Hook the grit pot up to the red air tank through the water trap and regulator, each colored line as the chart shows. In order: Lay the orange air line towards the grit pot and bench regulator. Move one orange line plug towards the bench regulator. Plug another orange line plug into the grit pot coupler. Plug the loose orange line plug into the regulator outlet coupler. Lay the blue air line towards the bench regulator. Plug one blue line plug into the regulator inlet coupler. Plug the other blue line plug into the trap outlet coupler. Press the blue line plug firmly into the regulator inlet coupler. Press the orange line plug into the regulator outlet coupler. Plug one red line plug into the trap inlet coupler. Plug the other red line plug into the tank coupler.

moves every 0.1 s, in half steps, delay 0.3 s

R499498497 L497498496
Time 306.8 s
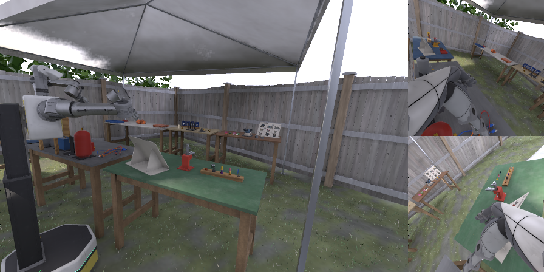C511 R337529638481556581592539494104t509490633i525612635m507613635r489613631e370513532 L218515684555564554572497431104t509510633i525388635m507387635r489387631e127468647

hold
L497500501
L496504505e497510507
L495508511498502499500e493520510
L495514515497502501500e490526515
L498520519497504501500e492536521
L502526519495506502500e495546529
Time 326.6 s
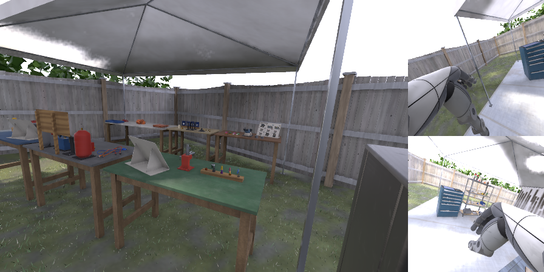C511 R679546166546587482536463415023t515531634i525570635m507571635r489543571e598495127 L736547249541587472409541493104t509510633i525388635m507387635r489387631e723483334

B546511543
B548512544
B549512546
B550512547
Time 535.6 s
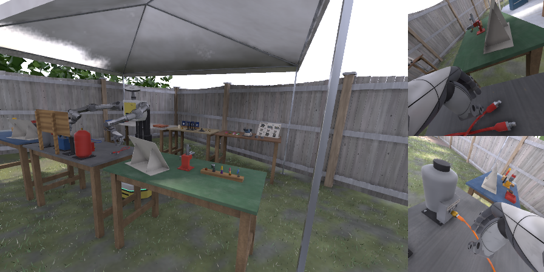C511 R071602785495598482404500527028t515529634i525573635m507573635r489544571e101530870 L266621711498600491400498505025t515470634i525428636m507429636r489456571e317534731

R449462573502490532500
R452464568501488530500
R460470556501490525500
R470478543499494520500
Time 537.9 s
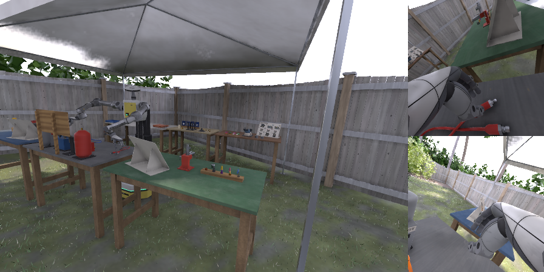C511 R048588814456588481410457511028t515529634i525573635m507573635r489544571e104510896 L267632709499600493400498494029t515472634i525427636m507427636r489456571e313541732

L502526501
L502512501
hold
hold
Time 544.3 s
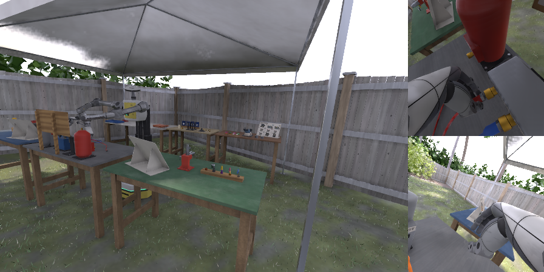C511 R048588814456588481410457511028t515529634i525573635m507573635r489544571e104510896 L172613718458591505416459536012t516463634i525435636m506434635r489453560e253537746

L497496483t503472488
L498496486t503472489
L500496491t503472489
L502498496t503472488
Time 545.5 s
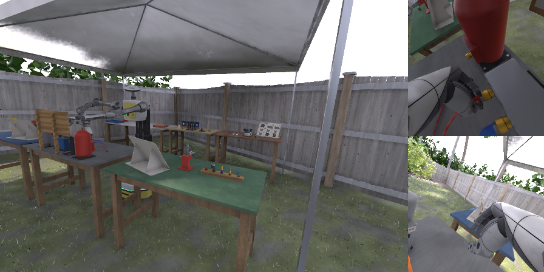C511 R048588814456588481410457511028t515529634i525573635m507573635r489544571e104510896 L171613716458590505416459536012t516463634i525435636m506434635r489453560e252537746

L502496496t500501500i500499500m500499500
hold
L507490503t500500499i500499500m500499500
L518474509i500499500m500499500
L533460509498496499500t499504500i500496500m500495500
L551452505496486498500t499505500r500502505
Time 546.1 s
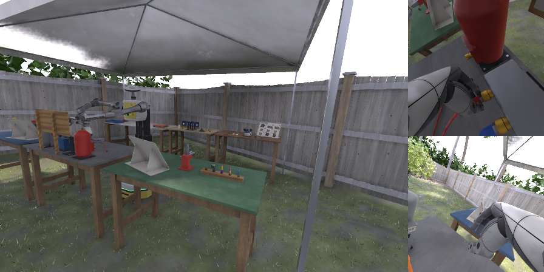C511 R048588814456588481410457511028t515529634i525573635m507573635r489544571e104510896 L171612716458590505416459536016t516465635i525433636m506432635r489453560e252537746

L555464496495478496500i501497500m501497500
L549488486495470493500m501500500r500501506
L539510479495466491500m501501500r500501506
L533522474494466490500r500501505
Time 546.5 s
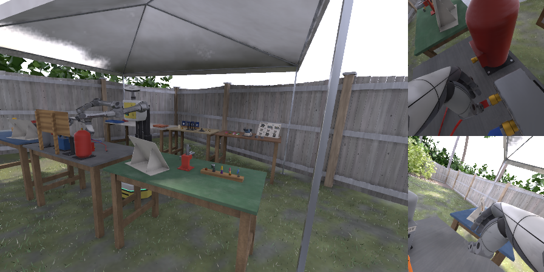C511 R048588814456588481410457511028t515529634i525573635m507573635r489544571e104510896 L177605717458591501415460533023t515468634i525429636m506428635r489454561e259533741

L532524475494466490500r500501504
L536524482494466490500r500501502
L541522489496466489500
L543522499496468489500
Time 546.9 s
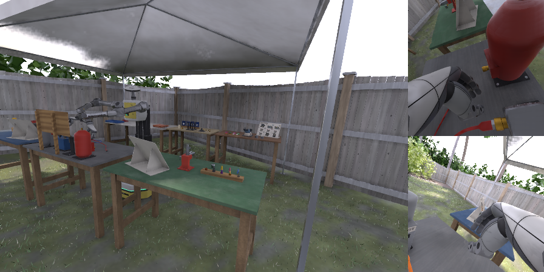C511 R048588814456588481410457511028t515529634i525573635m507573635r489544571e104510896 L186606712464593488407466513025t515470634i526428636m507428635r489456569e261533740

L548524512499468488500
L555526524502468486500
L560524536505468485500e514534502
L563524544505468485500e520534501
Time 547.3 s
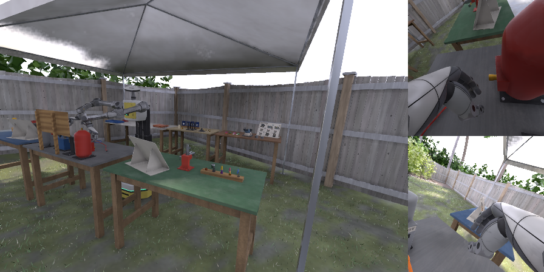C511 R048588814456588481410457511028t515529634i525573635m507573635r489544571e104510896 L194612708476594477404473490025t515470634i526428636m507428635r489457571e259536741

L565524549507468486500e521522497
L563524548509468486500e522510495
L559522544509470486500e518506495
L551518536510476489500e518504495
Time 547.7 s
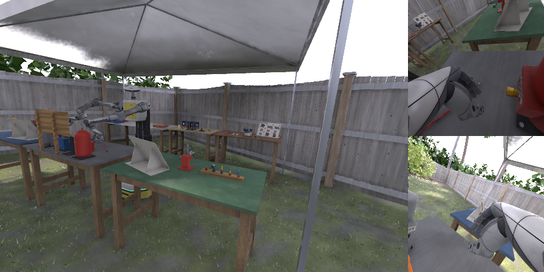C511 R048588814456588481410457511028t515529634i525573635m507573635r489544571e104510896 L207618715492597475407484467025t515470634i526428636m507428635r489457571e264542741

L540512528508482493500e511502496
L527508518504488495500e505500498
L516504512504492497500e497500501
L509502509e493496501
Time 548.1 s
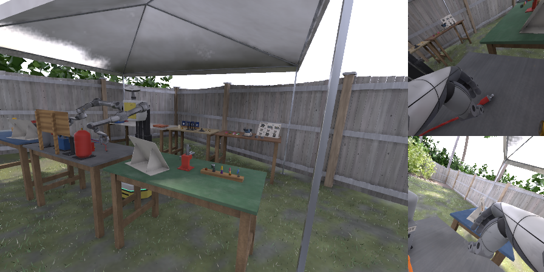C511 R048588814456588481410457511028t515529634i525573635m507573635r489544571e104510896 L220623724505598480415494447025t515470634i526428636m507428635r489457571e270544739

hold
hold
hold
L506514496504500502500t500502500i500499499m500499500
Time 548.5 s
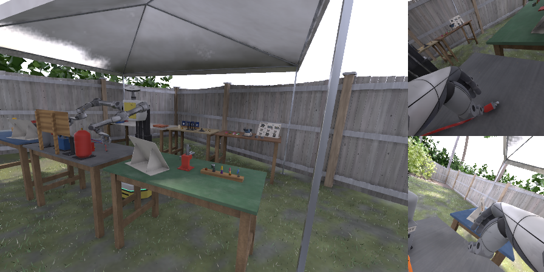C511 R048588814456588481410457511028t515529634i525573635m507573635r489544571e104510896 L224624727509598483419497442025t515470634i526428636m507428635r489457571e272543738

L508530493505500503500m500498500
L511542492505500503500
L511548492505498504500
L509550491505498504500
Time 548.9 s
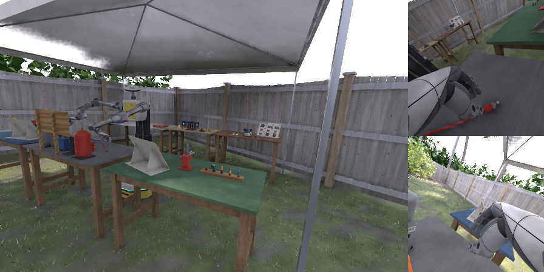C511 R048588814456588481410457511028t515529634i525573635m507573635r489544571e104510896 L224625727509598484419498442026t515470634i526428636m507428635r489457571e271544738

L508548493
L506538496
L505524498
L504512502
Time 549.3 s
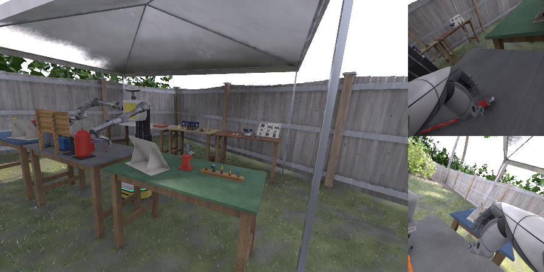C511 R048588814456588481410457511028t515529634i525573635m507573635r489544571e104510896 L225636725507599488420499440028t515472634i526427635m507427635r489457571e270550741

Li500499501
Lm500500501
hold
Lt500498500i500502500
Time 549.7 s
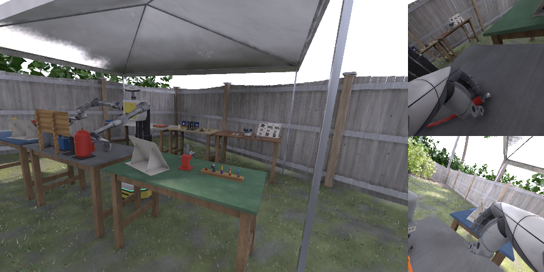C511 R048588814456588481410457511028t515529634i525573635m507573635r489544571e104510896 L226642724507599489420499441028t515472634i526427635m507427634r489457571e268553743

Lt501495500i500506499m500503501
Li500506500
Lt501496500i500506500
Lt501496500i500505500m500504501
Li500506500
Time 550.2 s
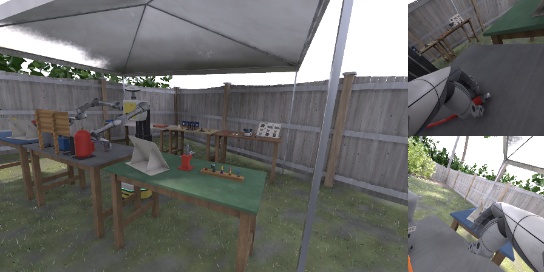C511 R048588814456588481410457511028t515529634i525573635m507573635r489544571e104510896 L226642724507599489419499441025t515470634i526429636m507428634r489457571e268553743

Lt500501500i500501500m500504501
Lm499504500
Lm499505500
hold
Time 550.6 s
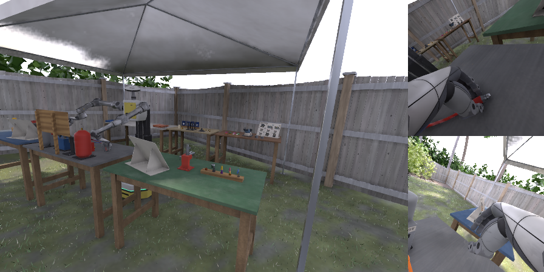C511 R048588814456588481410457511028t515529634i525573635m507573635r489544571e104510896 L226642724507599489419499441017t516466635i526434636m507431635r489457571e268553743

Lm500504501
Lt500497500i500502500m500499501
Lt501487497i499507498m500503499r500500498
Lt502477492i498512496m500507496r500500497
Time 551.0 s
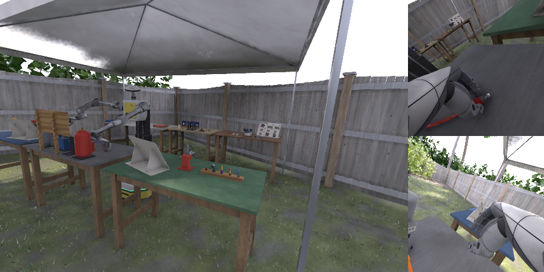C511 R048588814456588481410457511028t515529634i525573635m507573635r489544571e104510896 L226642724507599489419499441017t515468634i526435636m507435635r489457571e268553743

L502500501t503471488i497514494m499512494r500500497
L502480501t503473489r500500497
L502456501499502502500t503473490i497515495m499513495r500500497
L501438498500514500500t501481494i499511496m500509497r500500497
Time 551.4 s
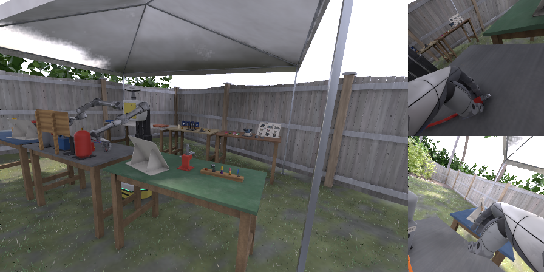C511 R048588814456588481410457511028t515529634i525573635m507573635r489544571e104510896 L226642724507599489419499441013t516465634i526436636m507436634r489457570e268553743

L501434494502524501500t501480493i499512496r500500497
L496452489502532501500t502477491i498513495m500510495r500499497
L495474487503536499500t502474490m499512495r500499497
L498488486501538498500t502476491m499511495r500499497
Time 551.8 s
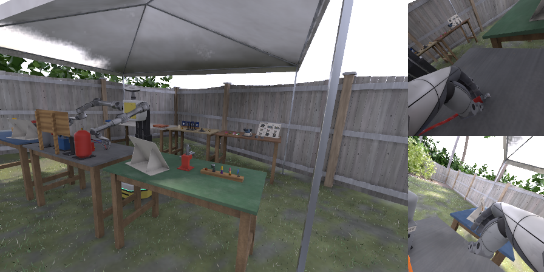C511 R048588814456588481410457511028t515529634i525573635m507573635r489544571e104510896 L225634724506599488417498444012t516465634i525436636m507436634r489457566e271548740

L498492486501538498500t501481494i498510497m499508497r500499498
L498494486502538501500t501481494
L497494488502536501500t501481493r500498499
L497494488500536500500t501481493i499510496
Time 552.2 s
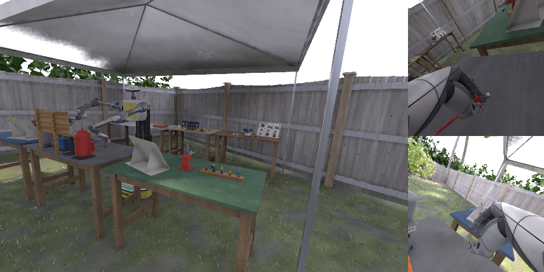C511 R048588814456588481410457511028t515529634i525573635m507573635r489544571e104510896 L224627721503599488405499468012t516465634i525437635m507436634r489455562e271541738

L498494486500538500500t501481493
L496492485500538500500t501481493m500508496
L498492486501538498500t501480494
L497494483501538498500t501480494
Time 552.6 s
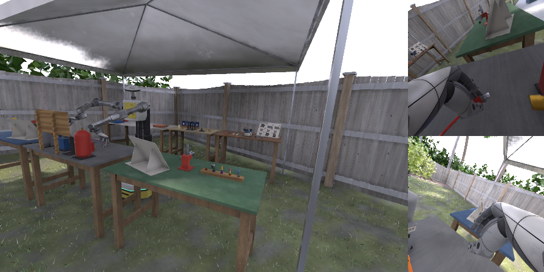C511 R048588814456588481410457511028t515529634i525573635m507573635r489544571e104510896 L223627718500599489400499495013t516465634i525437636m507436635r489453560e270538737

L493494479500536500500t501480494i498509497
L488494470500530500500t501479493i498510497m499508496
L485494462500524500500t501476491i498511496m499510495
L488496465500514500500t502473490i498513495m499511495
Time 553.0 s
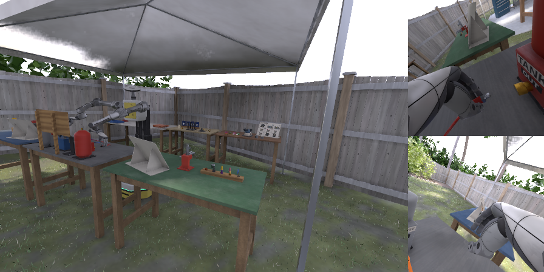C511 R048588814456588481410457511028t515529634i525573635m507573635r489544571e104510896 L221626714498599490403500524013t516466634i526437635m507436634r489453560e270533736

L492498474t502472489m499512495
L496498485t502472489
Lt502472489
L503498499t502472489
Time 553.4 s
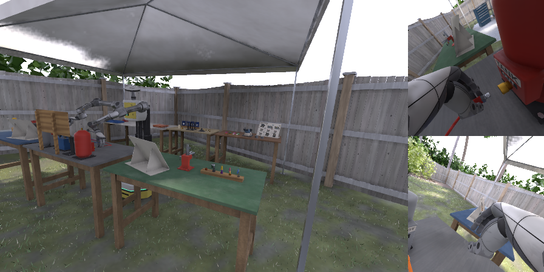C511 R048588814456588481410457511028t515529634i525573635m507573635r489544571e104510896 L218625707496600491409500541012t516465634i526437635m507437634r489453560e268532736

L502498501t502472489
Lt502472489
Lt501472489
Lt501472489
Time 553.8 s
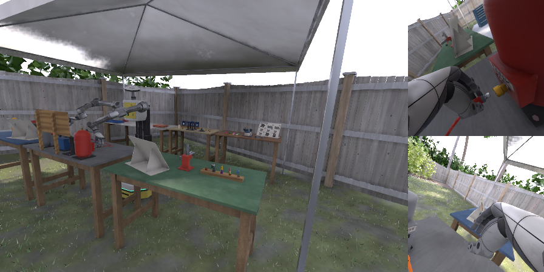C511 R048588814456588481410457511028t515529634i525573635m507573635r489544571e104510896 L217625704496600491409500541012t516465634i526437635m506437635r489453560e268532737

L501498498503500499500t501472489m499512494
L495498496505498498500t501472489
L493498492t501472489
L494498490503500499500t501472489
L496498489t501472489
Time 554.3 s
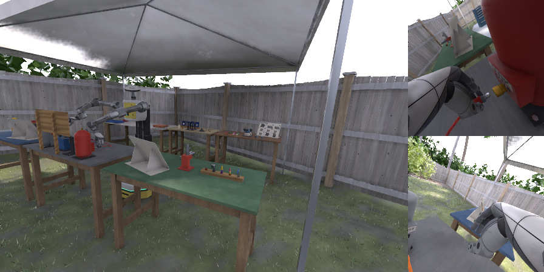C511 R048588814456588481410457511028t515529634i525573635m507573635r489544571e104510896 L217625704497600492408500540012t516465634i526437635m506437634r489453560e267532737

L498498490t501472489
L500498491t501472489
L499498493t501472489
L500498496t501472489
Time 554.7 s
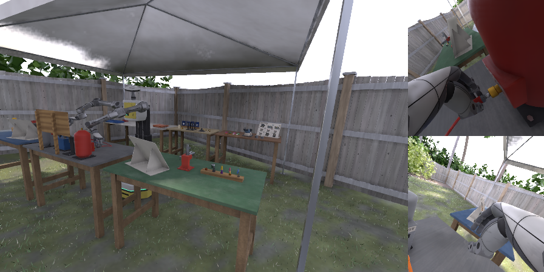C511 R048588814456588481410457511028t515529634i525573635m507573635r489544571e104510896 L215625702498600494408500540012t516465634i526437635m506437634r489453560e264534738

Lt501472489
Lt501472489
Lt501472489
L502496496t501472489
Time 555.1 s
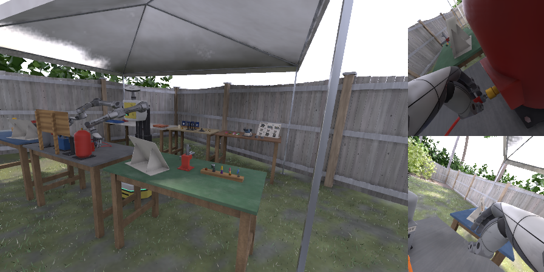C511 R048588814456588481410457511028t515529634i525573635m507573635r489544571e104510896 L214625700498600495408500540012t516465634i526437635m506437634r489453560e263534739

L500496491t501472489
L498496486500502500500t500472489
L495498482500504500500t500472489
L494500480t500472489
L495498478t500472489
L495496478t503472489i497514495m501510495
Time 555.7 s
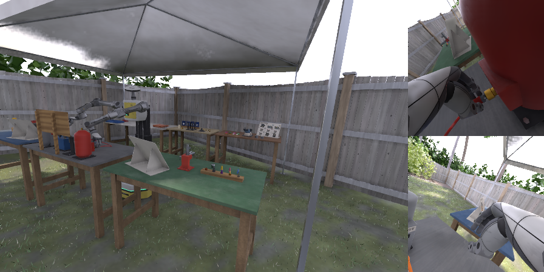C511 R048588814456588481410457511028t515529634i525573635m507573635r489544571e104510896 L214625699498600495408500540012t516465634i526437635m506437634r489453560e262534740

L497498483t503472489
Lt503472489
L500498491t503472489
L504498497t503472489
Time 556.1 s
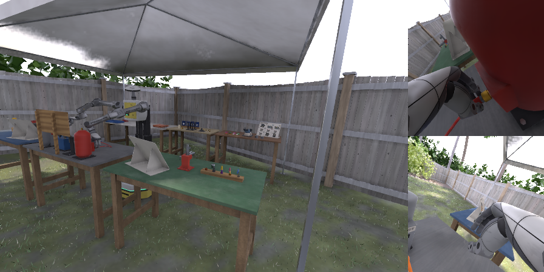C511 R049588814456588481410457511028t515529634i525573635m507573635r489544571e104510895 L213625697498600496409500541012t516465634i525437635m506437634r489453560e260536741

L504498502t503472488
L505498504t503472489
Lt503472489i498514494
Lt503473489
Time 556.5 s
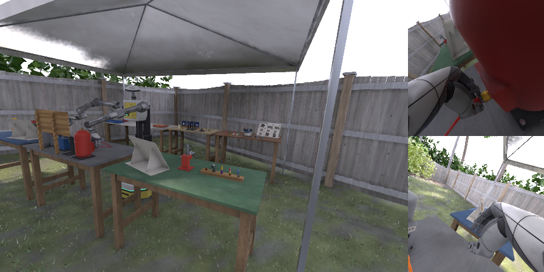C511 R048588814456588481410457511028t515529634i525573635m507573635r489544571e104510895 L213625697498600495409500541012t516465634i525437635m507437634r489453560e260535741

Lt503473489
Lt502476491i498513495m498510496
Lt502481493i499510496m499507497
Lt502481493
